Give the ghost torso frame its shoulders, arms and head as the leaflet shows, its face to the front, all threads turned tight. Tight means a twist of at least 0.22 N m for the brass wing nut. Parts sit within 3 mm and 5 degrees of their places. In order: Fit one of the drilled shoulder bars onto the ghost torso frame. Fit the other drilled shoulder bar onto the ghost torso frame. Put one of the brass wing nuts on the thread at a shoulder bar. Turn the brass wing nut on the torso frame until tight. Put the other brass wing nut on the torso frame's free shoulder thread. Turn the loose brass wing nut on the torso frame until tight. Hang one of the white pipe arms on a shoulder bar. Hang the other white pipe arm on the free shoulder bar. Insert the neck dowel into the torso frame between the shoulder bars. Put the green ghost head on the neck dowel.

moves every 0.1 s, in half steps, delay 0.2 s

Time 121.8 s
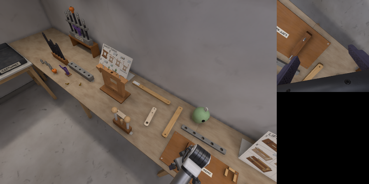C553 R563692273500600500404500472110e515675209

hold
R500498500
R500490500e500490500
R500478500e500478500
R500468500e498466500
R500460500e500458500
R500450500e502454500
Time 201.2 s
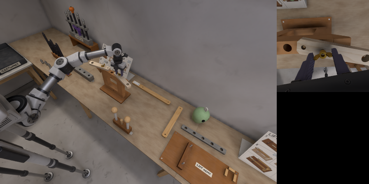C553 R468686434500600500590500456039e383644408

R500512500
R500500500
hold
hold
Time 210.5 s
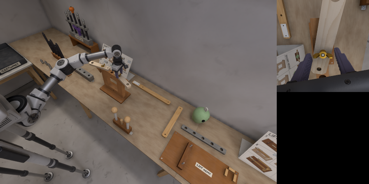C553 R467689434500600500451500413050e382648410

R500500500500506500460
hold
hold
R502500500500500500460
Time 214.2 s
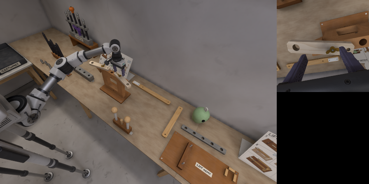C553 R471677420507600494424509565072e383646409

R532532370486540489500
R532532370486542489500
R532532370483542491500
R532534372483540491500
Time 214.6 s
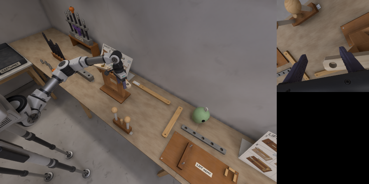C553 R478684391512597481450523584072e385653410

R530532371483540493500
R530530373483540495500
R526526385485536495500
R522524402487530495500
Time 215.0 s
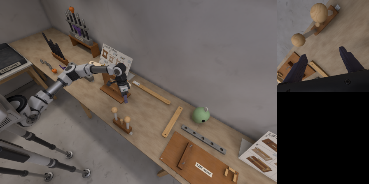C553 R485691365508594466477535591072e395661406

R515516432490522498500
R510510457492514499500
R504504480496506499500
hold
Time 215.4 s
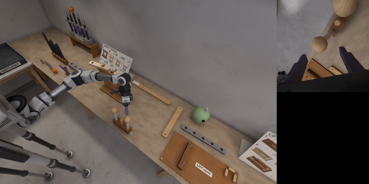C553 R487694352504591459490541591072e402665401

R500500500
hold
R500502500
R501512494
R502526488
R504540480
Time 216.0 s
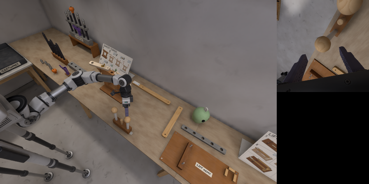C553 R487694351505591459490541591072e402666401

R502550478
R502554476
R502550478
R503538482
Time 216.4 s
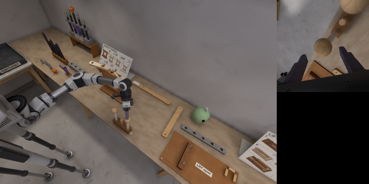C553 R488704347504591459490541591072e403671400

R502526488
R501512494
hold
hold
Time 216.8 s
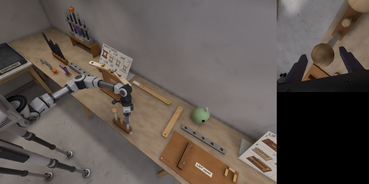C553 R488710344504591459490541591072e403674400

R500500500500500500460
R500500500500500500460
R500500500500500500460
R500500500500500500460
R500500500500500500460
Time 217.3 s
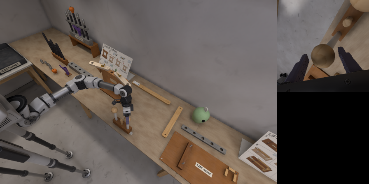C553 R488710344504591459490541591052e403674400

R500500500500500500490
R500500500500500500490
R500500500500500500490
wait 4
R500480500
R500456500
R500426500
R499406504500498500500
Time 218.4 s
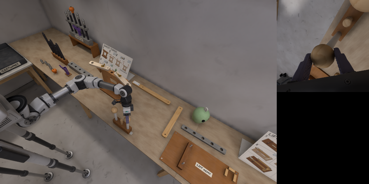C553 R488708344504591459490541591049e404672399

R501394516500486500500
R502394533500472500500
R506396556500450500500
R508396579500434500500
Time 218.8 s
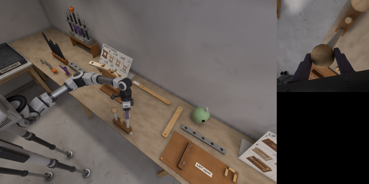C553 R489686347508591460482541589049e403661399

R508398589500424500500
R507398591500424500500
R509398591500424500500
R509396591500424500500
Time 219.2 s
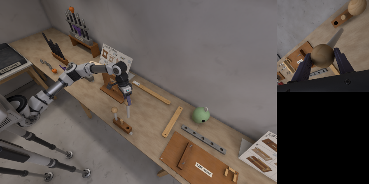C553 R490665364526591469441541570049e395647402

R507398593500422500500
R505400594500422500500
R505408603500422500500e496440469
R504422611502420500500e510458467
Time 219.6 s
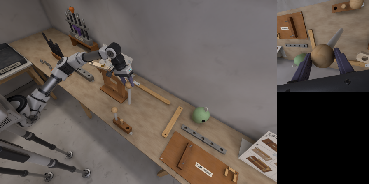C553 R492646381537591484415540534049e390632399

R504446611502426500500
R504470600500436500500
R502488576500456500500
R501498549502472500500
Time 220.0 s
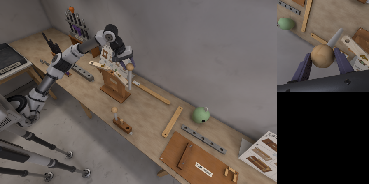C553 R492632403540592506409540486049e393625393

R502502523502488500500
hold
hold
R500500500500500500500
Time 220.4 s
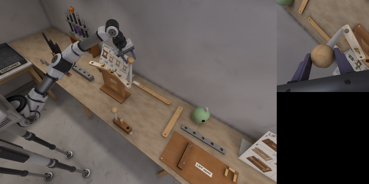C553 R493631412538591513413540471049e394624391

R496502499
R482506501
R469510502
R469518504
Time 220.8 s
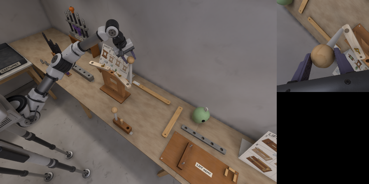C553 R491632412538591513413540471049e392624393

R477526502
R490534500
R496540499
R500562500
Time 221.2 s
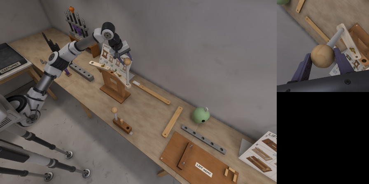C553 R487638412538591513413540471049e385627399

R500586502
R500610502
R498622500
R498626498
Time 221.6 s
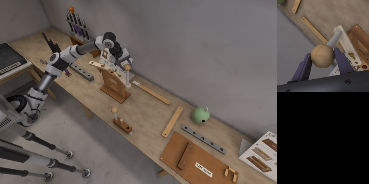C553 R487653413538591513413540471049e381634405

R498620500500500500500
R500598500
R500576500
R500552500
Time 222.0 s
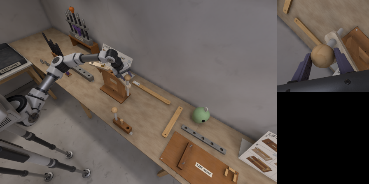C553 R486677412538591513413541471049e377646412

R500536500
R498518500
hold
R500500500
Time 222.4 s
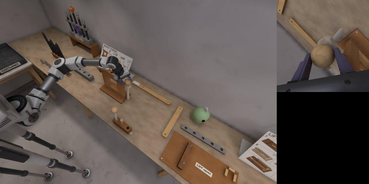C553 R486686412538592513413540471049e376649413

hold
hold
R500500500
R500502500500500500521
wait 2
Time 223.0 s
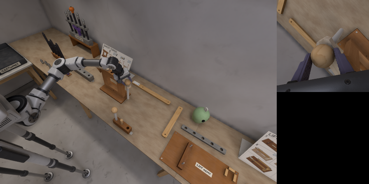C553 R486686412538592513413540471049e376650413

hold
hold
hold
hold
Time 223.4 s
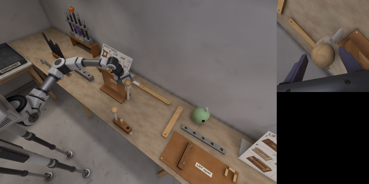C553 R486686412538592513413540471070e376650413

hold
R493482497e494498501
R483460493500500500503e490488500
R476428489500506500500
R469414480500514500500
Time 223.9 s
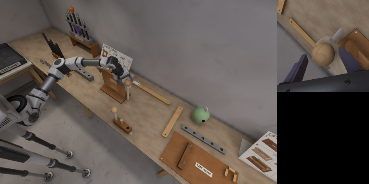C553 R484681411538592513413540471070e375649413

R459454448500524500500
R449514411500532500500
R445552392500536500500
R441558389500536500500
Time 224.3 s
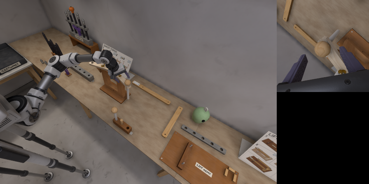C553 R475675399540591506410541487073e369646414

R441560389500536500500
R443562392500536500500
R447556401500534502500
R455548414500528502500
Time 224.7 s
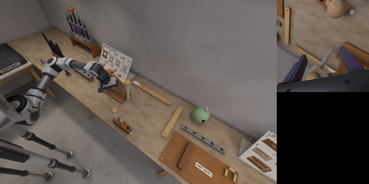C553 R464687377541591496409541510073e361652418

R467534437498520502500
R479522461498512500500
R489510482498506500500
hold
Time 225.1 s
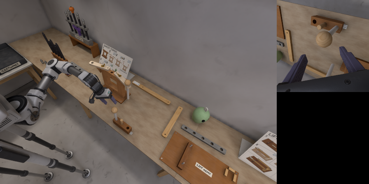C553 R458693366540591491411541521073e360656419

hold
hold
R505514497
R509528496
R516542493e518524499
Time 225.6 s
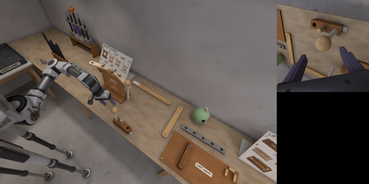C553 R458694365540591490411541521073e360657419

R520550491
R522554492
R520550493
R515538497
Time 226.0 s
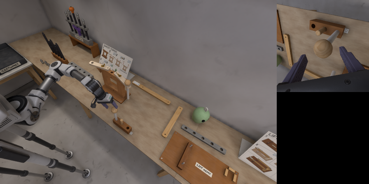C553 R462705363540591490411541522073e364662419

R511526498
R506512499
hold
hold
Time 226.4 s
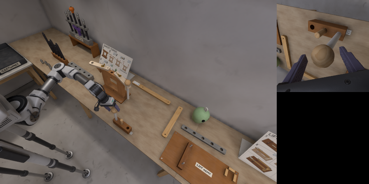C553 R464710363540591490411541522073e366664418

R500500500500500502460
R500500500500500502460
R500500500500500500460
hold
R500500500500500500460
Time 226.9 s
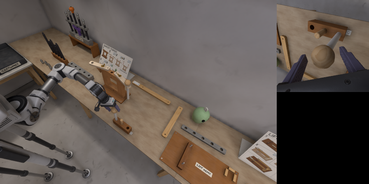C553 R464710363539591490411540522063e366664418

R500500500500500500460
R500500500500500500490
R500500500500500500490
R500500500500500500490
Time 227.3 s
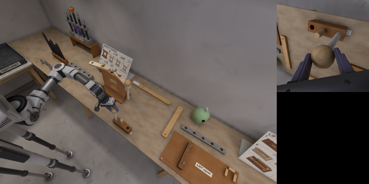C553 R464710363539591490411540522049e366664418

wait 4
R500478500
R500454500
R500424500
R497404504
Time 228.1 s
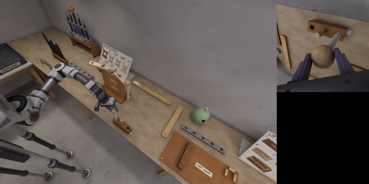C553 R464707363539591490411541522049e366662418

R490396522500494500500
R479400547500486500500
R466408575500478500500
R456414594500474500500
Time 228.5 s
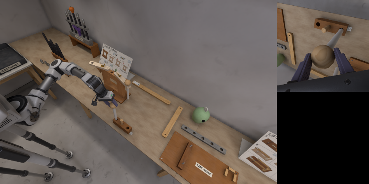C553 R462688366539591491411540519049e363652417

R452418603500470500500
R452420605502470500500
R452420605502470500500e444474496
R452420605500470500500
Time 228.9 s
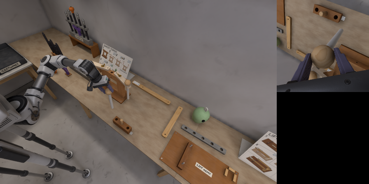C553 R454670385540591499409540502049e349645417

R450420603500470500500
R450420605502468500500
R452420605502468500500
R452420603500470500500
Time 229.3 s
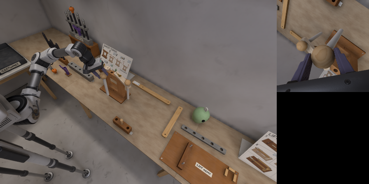C553 R442652409539592509411540480049e340639415

R450422605500470500500
R449426609500468498500
R447438612502468498500
R444452618502468500500
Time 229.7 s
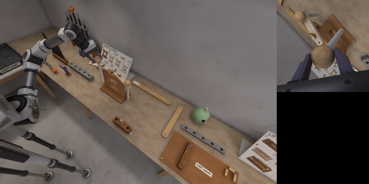C553 R434638428537592516416540463049e336631412

R442468624502468500500
R442484624500468500500
R446498616500470500500
R453508601502474500500
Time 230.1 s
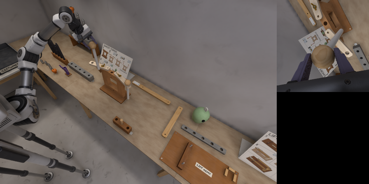C553 R420629455532591525428540443049e335627410

R468512571502482500500
R481510545502488500500
R492506521
hold
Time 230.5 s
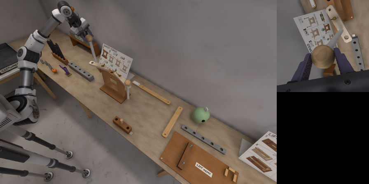C553 R413630470528591529436541435049e336627410

hold
hold
R486504501
R469508504
R456514506
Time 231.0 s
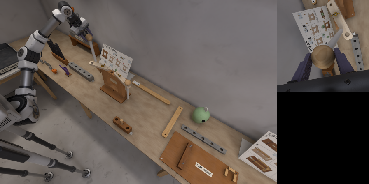C553 R412631472528591530437541434049e335628410

R458518504
R473524503
R487530502
R496538501
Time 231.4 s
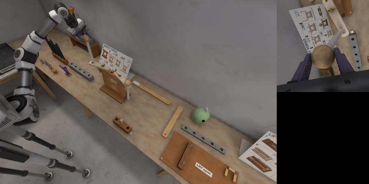C553 R404634473528591530437541434049e328630410

R498546500
R500568500
R500594502
R500614502e463568513
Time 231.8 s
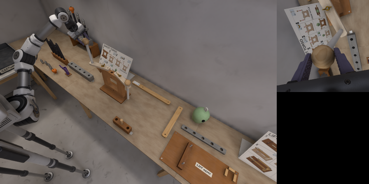C553 R403644473528591530437541434049e323636411

R500620502e465572512
R500618502
R500608500
R498588502
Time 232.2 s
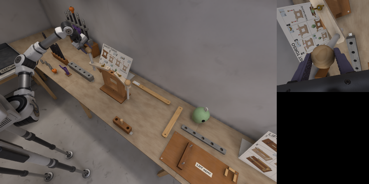C553 R403665473528591530437541434049e316650414

R500568500
R500546502
R500534502
R500516502
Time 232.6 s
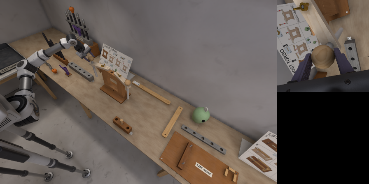C553 R403684473528591529437541434049e312658414

hold
R500500502
hold
R500500502502500500521
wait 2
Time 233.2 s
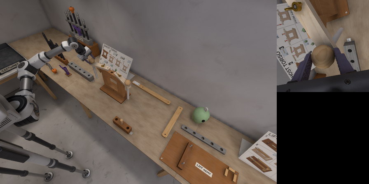C553 R403686473528591529437541434049e312659414

hold
hold
hold
hold
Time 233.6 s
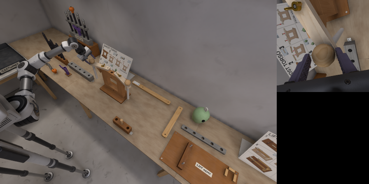C553 R403686473528591530437541434070e312659414

R500500500
hold
hold
hold
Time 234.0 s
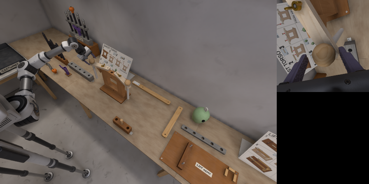C553 R403686473528591530437541434070e312659414

hold
R493482495
R491462484498500500470
R497446459498502502500
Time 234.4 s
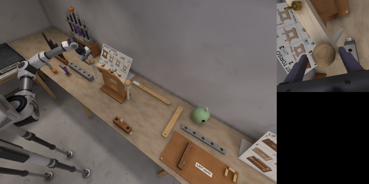C553 R403686473528591530437541434070e312658414

R514446435495506503500
R541466410495510507500
R564488394492514509500
R576508386492518509500
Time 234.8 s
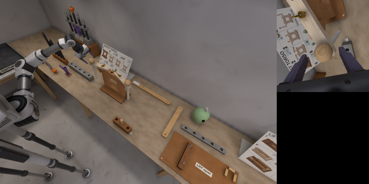C553 R404675464527592527435539435066e312652413

R576516388492518509500e550494515
R574528388492518509500e558500517
R573536390492516509500e564504518
R573544394492516509500e566504516
